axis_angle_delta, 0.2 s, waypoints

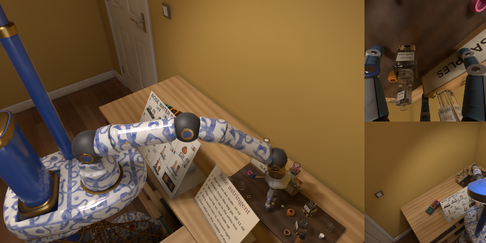R 732 -194 52, 30 4 -95, 79 54 27, 142, tips 0 -93 141, 71 41 146, -71 41 146. Base. Camera 217 -645 978, 19 71 -68, 96 -29 -4

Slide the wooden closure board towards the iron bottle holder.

position: -0.2 1.0 -0.2; rotation: 0.00 0.01 -1.00 1.0; thumb: 0.0 0.0 0.0; index: 0.1 0.1 0.0; middle: 0.0 0.0 0.0
base: 0.0 0.0 0.0
